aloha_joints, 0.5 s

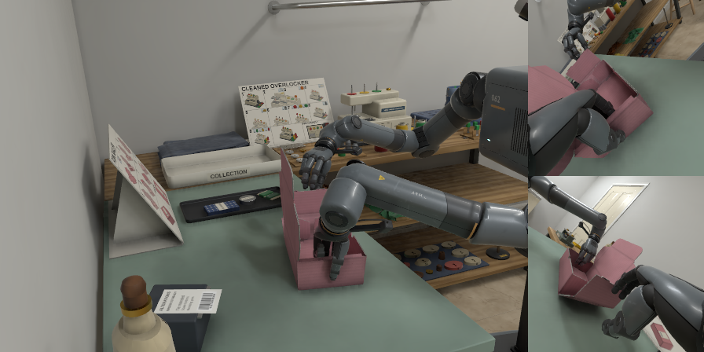R joints 10 44 -7 115 85 -48 -37, 585 -171 104, 37 43 -82, 46 68 57, 49, tips 17 14 123, 27 80 125, 6 80 124, -13 40 67. L joints 44 37 -26 80 81 -87 -67, 626 167 38, 11 2 -99, 10 99 4, 3, tips 19 -36 122, 24 -56 122, 6 -56 121, -14 -43 57. Torso joints 548. Base. Camera 865 1033 581, -11 -94 -33, -99 14 -5
[0.771, 0.644, -0.452, 1.395, 1.420, -1.515, -1.168, 0.03, 0.019, -0.036, 0.122, 0.024, -0.056, 0.122, 0.006, -0.056, 0.121, -0.014, -0.043, 0.057, 0.170, 0.775, -0.116, 2.006, 1.476, -0.833, -0.653, 0.51, 0.017, 0.014, 0.123, 0.027, 0.080, 0.125, 0.006, 0.080, 0.124, -0.013, 0.040, 0.067, 0.548, 0.000, 0.000, 0.000]

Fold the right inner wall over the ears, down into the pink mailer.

[0.767, 0.639, -0.456, 1.381, 1.419, -1.508, -1.176, 0.00, 0.021, -0.059, 0.112, 0.023, -0.045, 0.117, 0.006, -0.047, 0.116, -0.014, -0.043, 0.057, 0.173, 0.734, -0.166, 1.954, 1.460, -0.801, -0.709, 0.52, 0.017, 0.014, 0.123, 0.027, 0.080, 0.125, 0.006, 0.080, 0.124, -0.013, 0.040, 0.067, 0.547, 0.000, 0.000, 0.000]
